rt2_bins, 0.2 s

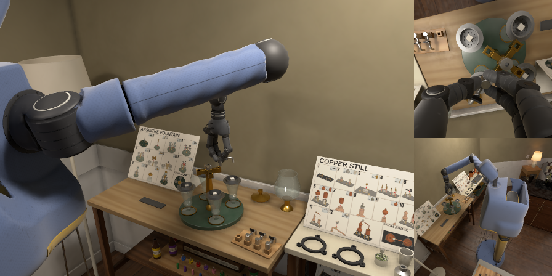R 761 -384 283, -1 0 -100, 46 89 0, 2, tips 0 -13 175, 15 9 177, -15 13 178. Base. Camera -539 -864 891, 87 36 -35, 36 -93 -6

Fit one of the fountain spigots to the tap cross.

0 139 136 128 127 127 118 255 128 128 128 128 128 128 128 128 128 128 128 128
